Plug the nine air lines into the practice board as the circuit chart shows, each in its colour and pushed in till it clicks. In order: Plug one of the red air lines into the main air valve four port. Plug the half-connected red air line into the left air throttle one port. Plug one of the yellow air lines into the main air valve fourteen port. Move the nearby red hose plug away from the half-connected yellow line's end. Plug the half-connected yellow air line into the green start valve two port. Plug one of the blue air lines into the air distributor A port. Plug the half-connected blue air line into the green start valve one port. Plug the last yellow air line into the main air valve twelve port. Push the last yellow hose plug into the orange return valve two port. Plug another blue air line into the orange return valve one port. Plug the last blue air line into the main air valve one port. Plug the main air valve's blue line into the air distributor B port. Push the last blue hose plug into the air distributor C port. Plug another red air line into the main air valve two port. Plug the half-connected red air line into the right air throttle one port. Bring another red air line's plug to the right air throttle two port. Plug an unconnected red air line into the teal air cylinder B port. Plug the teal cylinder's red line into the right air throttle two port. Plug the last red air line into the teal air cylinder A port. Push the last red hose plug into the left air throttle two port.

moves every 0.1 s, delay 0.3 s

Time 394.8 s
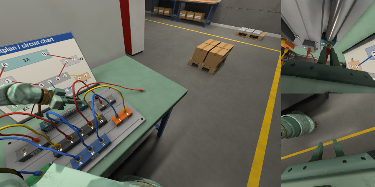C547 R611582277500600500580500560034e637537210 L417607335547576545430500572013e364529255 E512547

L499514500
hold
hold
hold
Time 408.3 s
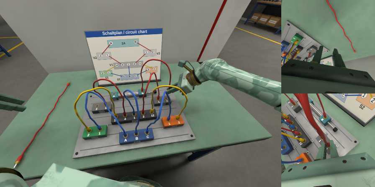C547 R534601346441577523536500593013e611552276 L385581307530591530430499572034e373503225 E512547

hold
R500501500
R500504500
R500505499500500501500
R500505499
R500505500
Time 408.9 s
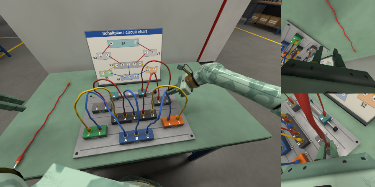C547 R534602346441577523536500593013e610554275 L385581307530591530430499572034e373503225 E512547

R500505500499500500500
R500505500
R500505499
R500505499
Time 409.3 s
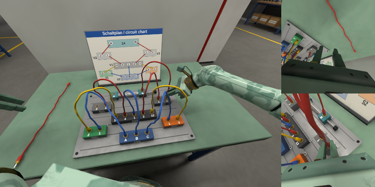C547 R534605346440577523536500593013e610555275 L385581307530591530430499572034e373503225 E512547

R500504500
R500504500
hold
hold
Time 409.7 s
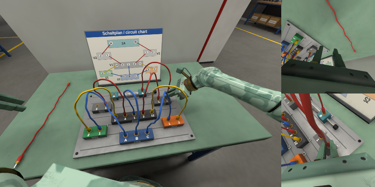C547 R534607346440577522536501593013e610556275 L385581307530591530430499572034e373503225 E512547

R500506500
R500509500
R500511500
R500513500
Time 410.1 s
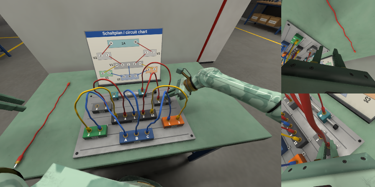C547 R534608346440576523536501593013e610557275 L385581307530591530430499572034e373503225 E512547

R500515500
R500517500
hold
R500514500
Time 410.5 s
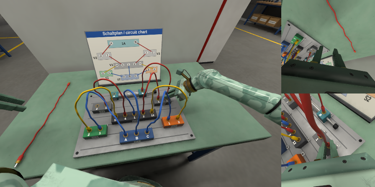C547 R534610347439576523536501593013e610558275 L385581308530591530430499572034e373503225 E512547

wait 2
R500510500
R500506500
R500502500
R500499500
R500498500
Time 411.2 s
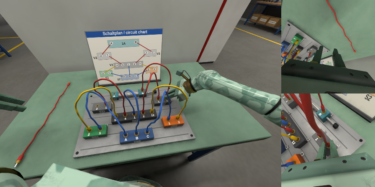C547 R534610346439576523536501593013e610558275 L385581308530591530430499572034e373503225 E512547

hold
hold
R500498500500500500514
hold
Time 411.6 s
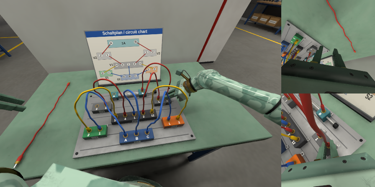C547 R534610346440577522536501593013e609558275 L385581307530591530430499572034e373503224 E512547

hold
hold
R505496497
R513489494
R518481492e515487490
